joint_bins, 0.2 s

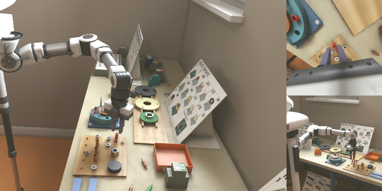R joints -16 102 96 89 78 85 47, 735 -263 58, 0 0 -100, 88 -47 0, 23. Torso joints 608. Base. Camera 692 -1167 684, 13 88 -45, 99 -9 11

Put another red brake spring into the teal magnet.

128 125 131 128 130 125 128 53 128 128 128 128
